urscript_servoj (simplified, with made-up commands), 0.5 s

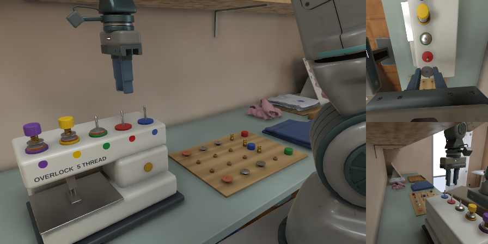R joints -35 15 -22 101 6 65 96, 504 133 305, 0 0 -100, 100 8 0, 29. Torso joints 537. Base. Camera -44 329 418, 79 -51 -34, -55 -83 -2
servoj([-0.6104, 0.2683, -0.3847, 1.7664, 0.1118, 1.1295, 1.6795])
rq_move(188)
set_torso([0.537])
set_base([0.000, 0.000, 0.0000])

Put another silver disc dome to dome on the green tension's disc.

servoj([-0.7024, 0.3227, -0.3349, 1.6939, 0.1201, 1.1443, 1.8222])
rq_move(209)
